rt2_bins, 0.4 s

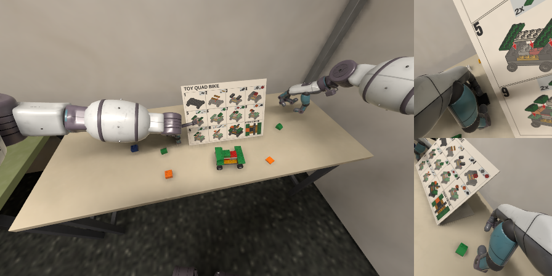R 860 -369 127, 0 -1 -100, 65 76 -1, 26, tips 24 26 133, 25 90 135, 9 54 92. L 694 237 -1, 1 0 -100, -82 -57 -1, 14, tips 24 -33 133, 26 -81 135, 9 -55 93. Base. Head 6 51. Camera 218 8 606, 63 7 -77, 11 -99 0

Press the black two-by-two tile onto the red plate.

0 128 128 128 128 128 128 200 128 128 128 128 128 128 128 128 128 128 128 128 128 128 128 235 128 125 128 129 130 128 128 129 125 128 128 128 128 128
